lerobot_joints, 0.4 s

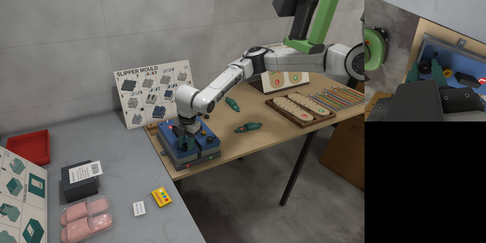R joints -16 75 -103 100 73 -80 -4, 596 464 84, 0 0 -100, 84 54 0, 29. Torso joints 488. Base. Camera -55 762 717, 75 -32 -58, -39 -92 1
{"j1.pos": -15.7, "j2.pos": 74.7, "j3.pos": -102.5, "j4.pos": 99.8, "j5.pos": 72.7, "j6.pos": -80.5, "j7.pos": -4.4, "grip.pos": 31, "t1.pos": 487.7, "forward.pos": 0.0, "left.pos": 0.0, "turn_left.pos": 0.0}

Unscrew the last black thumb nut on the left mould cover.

{"j1.pos": -16.5, "j2.pos": 79.3, "j3.pos": -106.6, "j4.pos": 100.4, "j5.pos": 75.8, "j6.pos": -76.0, "j7.pos": -54.7, "grip.pos": 21, "t1.pos": 486.4, "forward.pos": 0.0, "left.pos": 0.0, "turn_left.pos": 0.0}
